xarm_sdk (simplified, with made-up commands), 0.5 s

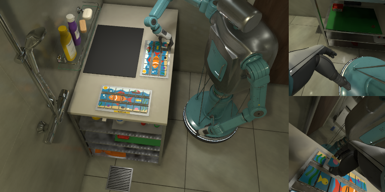R 340 -335 859, 0 0 -100, -85 53 0, 36, tips 15 20 124, 21 71 126, 3 72 125. L 213 190 472, -42 -51 -75, -87 -3 50, 96, tips 15 12 123, 21 -106 124, 4 -106 125. Base. Camera 882 861 2219, -17 -52 -84, -95 31 0
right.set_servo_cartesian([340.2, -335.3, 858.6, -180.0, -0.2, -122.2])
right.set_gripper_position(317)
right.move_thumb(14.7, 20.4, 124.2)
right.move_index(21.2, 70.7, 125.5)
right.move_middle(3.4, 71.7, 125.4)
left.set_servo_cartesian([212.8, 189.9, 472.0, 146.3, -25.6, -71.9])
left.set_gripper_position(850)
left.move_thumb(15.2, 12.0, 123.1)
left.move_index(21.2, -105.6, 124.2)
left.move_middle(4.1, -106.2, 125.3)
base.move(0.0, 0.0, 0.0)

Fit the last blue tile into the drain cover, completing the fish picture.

right.set_servo_cartesian([336.5, -331.2, 844.2, -179.9, -0.1, -115.3])
right.set_gripper_position(187)
right.move_thumb(15.8, 30.0, 122.5)
right.move_index(20.8, 62.9, 124.0)
right.move_middle(3.4, 69.6, 124.9)
left.set_servo_cartesian([212.8, 189.8, 472.1, 146.3, -25.6, -71.8])
base.move(0.1, 0.0, 0.0)
